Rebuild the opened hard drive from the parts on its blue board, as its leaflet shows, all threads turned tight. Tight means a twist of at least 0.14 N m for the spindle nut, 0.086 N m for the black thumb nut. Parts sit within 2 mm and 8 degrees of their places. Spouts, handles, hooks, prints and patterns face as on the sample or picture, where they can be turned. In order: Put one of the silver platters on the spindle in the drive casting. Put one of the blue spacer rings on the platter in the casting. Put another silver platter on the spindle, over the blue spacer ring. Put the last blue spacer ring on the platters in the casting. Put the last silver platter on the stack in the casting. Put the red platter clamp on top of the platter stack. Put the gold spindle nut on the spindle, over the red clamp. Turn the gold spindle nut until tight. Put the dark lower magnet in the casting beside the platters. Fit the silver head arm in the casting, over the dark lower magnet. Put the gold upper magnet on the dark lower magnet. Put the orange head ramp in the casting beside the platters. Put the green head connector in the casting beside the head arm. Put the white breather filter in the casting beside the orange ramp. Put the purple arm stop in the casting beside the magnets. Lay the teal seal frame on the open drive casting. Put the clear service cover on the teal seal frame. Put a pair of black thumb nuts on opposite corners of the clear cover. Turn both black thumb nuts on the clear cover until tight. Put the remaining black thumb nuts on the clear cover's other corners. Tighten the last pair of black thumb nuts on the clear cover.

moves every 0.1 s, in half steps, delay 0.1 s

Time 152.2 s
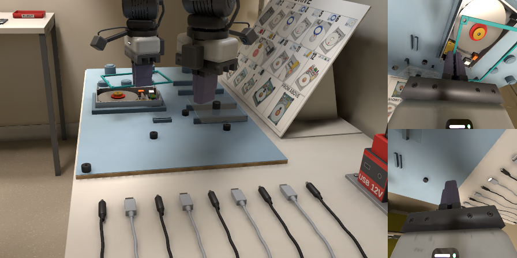C524 R509563415500600500573501432000e478481348 L470573469501600500467500594003e471498544

R514506475498512499500 L481508482500518500500
R507504492 L493506496499508502500
hold
R500500500500500500500
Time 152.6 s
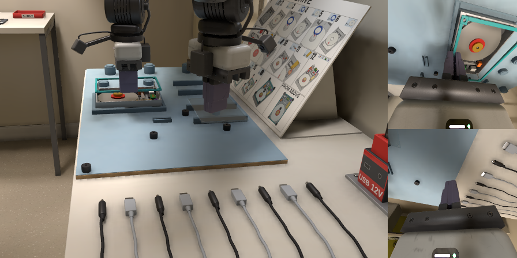C524 R512564411500600500567500426000e479479346 L466575465500600500480500598003e471498541

hold
hold
L498504499
L498508499
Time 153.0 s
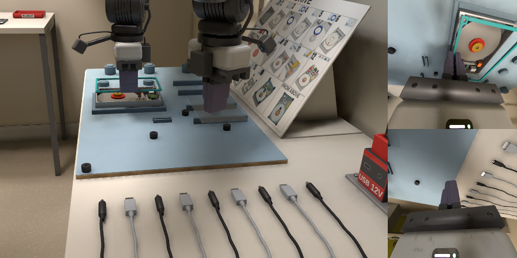C524 R512564410500600500567500426000e479479346 L466575466500600500479500598003e471498541

L499508498
L501508498
L502510501
L501510502
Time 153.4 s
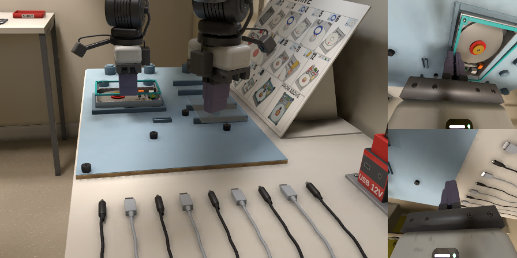C524 R512564410500600500567500426000e479479346 L466577465500600500479500598003e471498540

L500510500
L500510500
L500510500
L500508500
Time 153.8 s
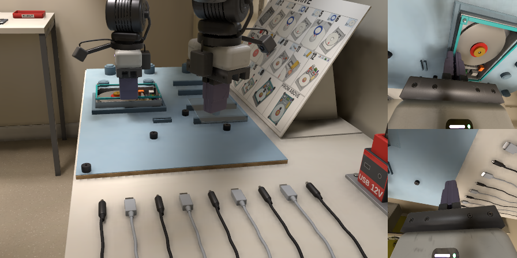C524 R512564410500600500567500426000e479479346 L466579466500600500479500598003e471498539

hold
hold
L500500500
hold
L500500500500500500525
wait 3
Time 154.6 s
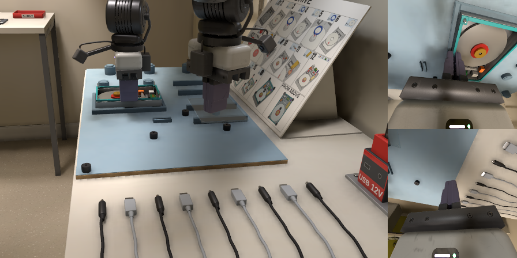C524 R512564410500600500567500426000e479479346 L466580465500600500479500598004e471498539

hold
hold
hold
hold
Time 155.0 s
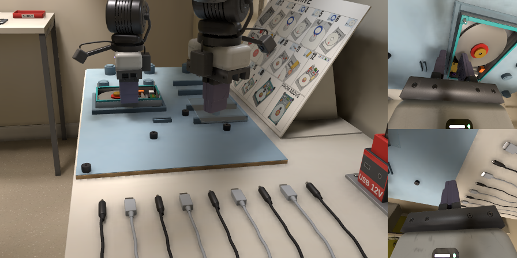C524 R512564410500600500567500426000e479479346 L466580465500600500479500598028e471498539

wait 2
L509490499500496500500
L521478498500488500500
L553472497500474500500
L585476497500462500500
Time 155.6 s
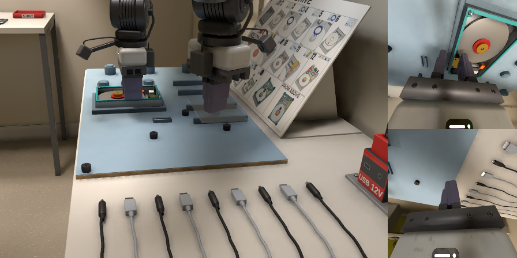C524 R511564410500600500567500426000e479479346 L472576465500600500470500595028e472498540

L611482494501452498500
L621486493501446498500
L624490492500444500500
L621496493500444500500
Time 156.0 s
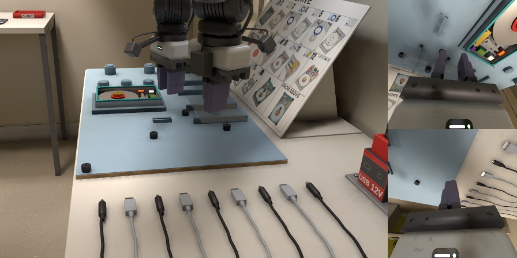C524 R512564410500600500567500426000e478479346 L496573464500600500436500577028e478499538

L604504494500452500500
L580512497500462500500
L551514497500476500500
L525514499501488498500
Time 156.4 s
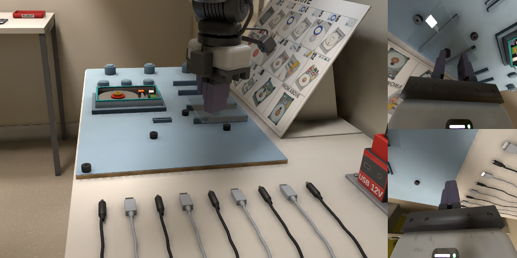C524 R512564410500600500567500426000e478479346 L515575463500600500417500556028e484500533

L507508498
L500504500
hold
hold
L500516500
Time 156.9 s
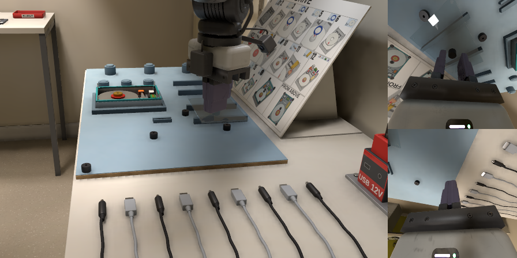C524 R512564410500600500567500426000e479479346 L516576463500600500416500554028e484500532

L500528500
L500526500
L500518500
hold
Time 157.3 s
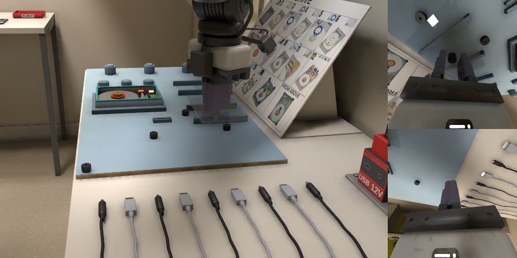C524 R512564410500600500567500426000e479479346 L516581463500600500416500554028e485500530

hold
hold
hold
L500500500499500502472
hold
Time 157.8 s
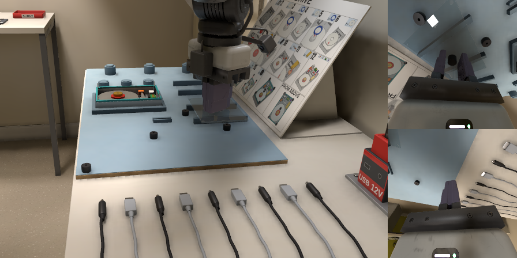C524 R512564410500600500567500426000e479479346 L516581463500600500416500554028e485500530

L502500501500500500500
hold
hold
hold
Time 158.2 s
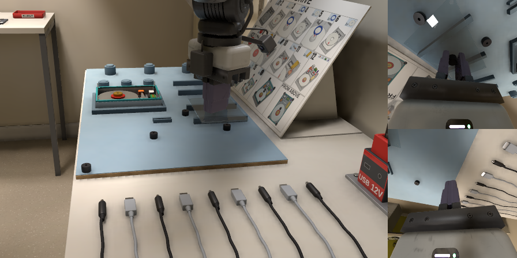C524 R512564410500600500567500426000e479479346 L516581463500600500416500554017e485500530

L498494499
L498480501500498500500
L482468505500484500500
L459462512500464500500
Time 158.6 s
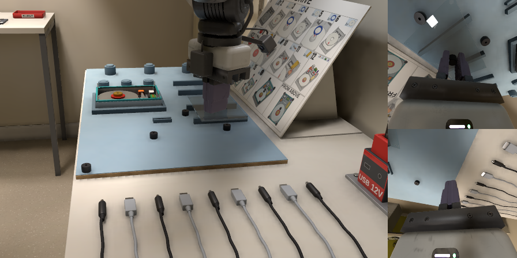C524 R512564410500600500567500426000e478479346 L515578463500600500415500553016e483500532

L433466519500444500500
L420474524500432500500
L414484522500426500500
L413490524500426500500
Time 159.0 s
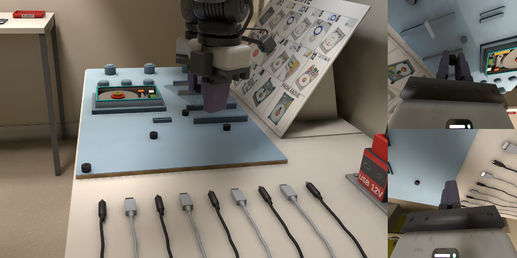C524 R512564411500600500567500426000e479479346 L501572467500600500401500512016e463498536

L413494524500426500500
L413498526502424501500
L413500524502424501500
L413502524500426500500
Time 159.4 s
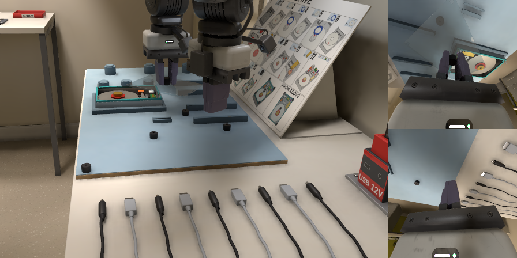C524 R512564411500600500567500426000e479479346 L482571472500600500409500457016e440491536

L422506522500432500500
L434508517500442500500
L455508511500458500500
L472506508500476500500
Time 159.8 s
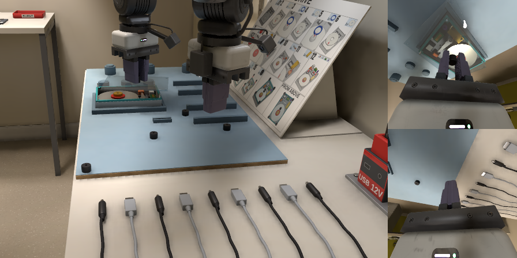C524 R512564410500600500567500426000e479479346 L467572477500600500439500421016e426482533

L488504505500488500500
L496502501
hold
hold
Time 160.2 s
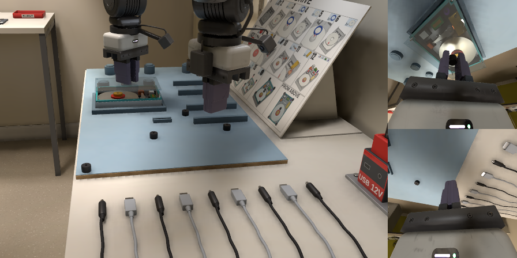C524 R512564410500600500567500426000e479479346 L464573477500600500445500416016e424481533

L500500500
L500502500
L500508500
L502510501501500498500
L500510500
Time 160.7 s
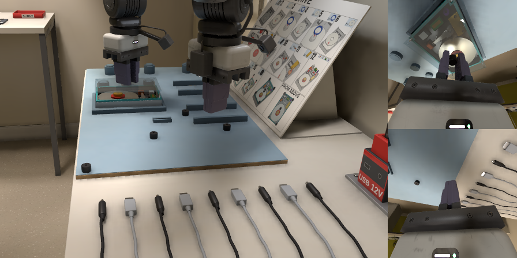C524 R512564410500600500567500426000e479479346 L464574477500600500445500416016e425482532

L499508502
L499508502
L500510500
L500510500
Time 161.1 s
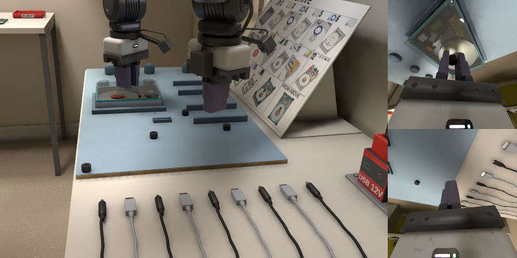C524 R512564411500600500567500426000e479479346 L464576478501600500445500416016e425483532

L500506500
L500502500
hold
hold
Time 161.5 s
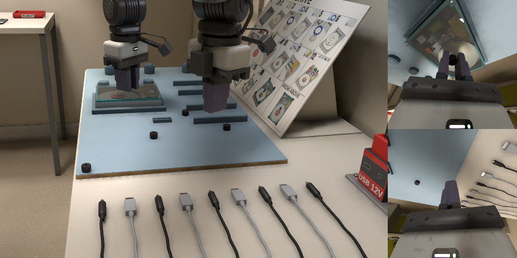C524 R512564410500600500567500426000e479479346 L464577477501600500445500416016e426483531

L500500500500500500510
hold
hold
hold
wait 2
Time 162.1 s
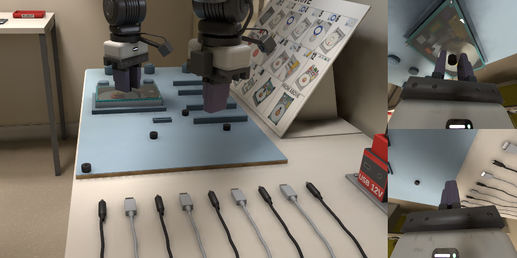C524 R512564410500600500567500426000e479479346 L464577477501600500445500416026e426483531

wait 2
R485504495500500500526 L502488499500502500500
R466506489 L511474493500506500500
R440510484 L534470477500518500500
R423512479 L562474462500532500500
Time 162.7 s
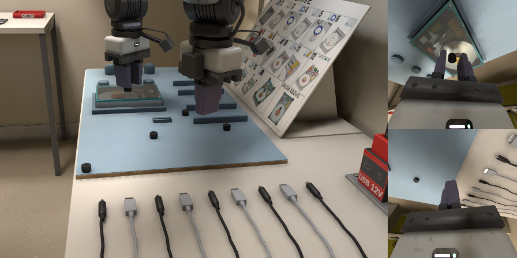C524 R505565409500600500567500426004e475478345 L467573476500600500440500420026e427483532

R410516474 L584484450500542500500
R400520472 L592496445502548501500
R396522470 L595504443502550501500
R398524471 L595508441500550500500
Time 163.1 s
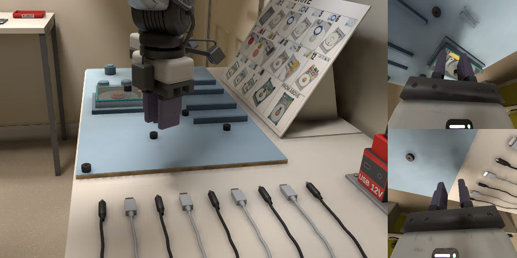C524 R484569403500600500567500426026e463473341 L486572464500600501417501445026e444493526

R400530472 L595512443498550501500
R404534473e461488498 L592516445499550502500
R421536478 L594520445500550500500
R440534484 L592522445500548500500
